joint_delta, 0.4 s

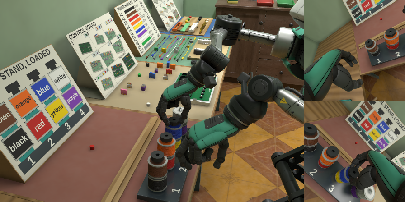R joints 113 20 -90 101 -118 86 -97, 540 43 925, 0 -1 -100, 100 -1 0, 25, tips 11 28 124, 24 65 125, 6 69 125, -10 40 61, -21 40 55. L joints 114 86 -81 128 78 -77 43, 478 300 973, -1 -1 -100, -100 0 1, 47, tips 15 -16 124, 24 -77 126, 6 -77 125, -10 -40 65, -21 -39 59. Torso joints 158. Base. Camera 555 883 1436, 6 -88 -47, -100 -6 0

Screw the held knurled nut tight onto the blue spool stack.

R552348443334606699856484t511522493i498490497m499487495r500500497l500501497 L503500503502502496501499t500500500i500500500m500500500r500500500l499500499 T499 B500500500
